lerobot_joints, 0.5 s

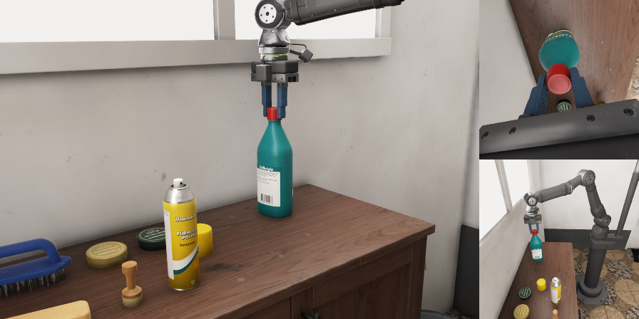R joints -28 37 62 0 80 111, 568 292 1056, 0 0 -100, -99 -12 0, 35. Camera -248 969 1205, 79 -56 -24, -58 -82 -3
{"j1.pos": -28.0, "j2.pos": 37.3, "j3.pos": 62.0, "j4.pos": 0.1, "j5.pos": 80.5, "j6.pos": 111.2, "grip.pos": 31}

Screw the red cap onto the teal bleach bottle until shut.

{"j1.pos": -27.9, "j2.pos": 38.3, "j3.pos": 64.0, "j4.pos": 0.0, "j5.pos": 77.4, "j6.pos": 121.2, "grip.pos": 0}
